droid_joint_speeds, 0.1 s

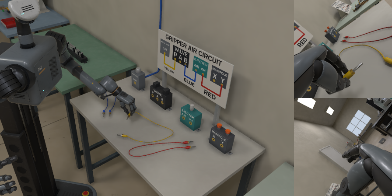R joints -54 11 43 119 -18 38 154, 251 -544 1264, 87 46 17, 44 -89 14, 96, tips 17 -13 122, 29 106 123, 6 107 125, -18 107 121. L joints -19 43 -27 121 -2 -39 37, 458 240 941, 21 1 -98, -95 22 -20, 7, tips 17 -33 124, 25 -59 125, 6 -53 125, -13 -42 57. Torso joints 826. Base. Camera 836 -1139 2059, -16 80 -58, 98 20 1

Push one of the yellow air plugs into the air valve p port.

[0.00, 0.00, 0.00, 0.00, 0.00, 0.00, 0.00, 0.00, 0.000, 0.000, 0.000, 0.000, 0.000, 0.000, 0.000, 0.000, 0.000, 0.000, 0.000, 0.000, -0.21, -0.84, 0.30, -0.07, -0.68, -0.40, 0.62, 1.00, 0.000, 0.000, 0.000, 0.000, 0.000, 0.000, 0.000, 0.000, 0.000, 0.000, 0.000, 0.000, 0.000, 0.000, 0.000, 0.00]
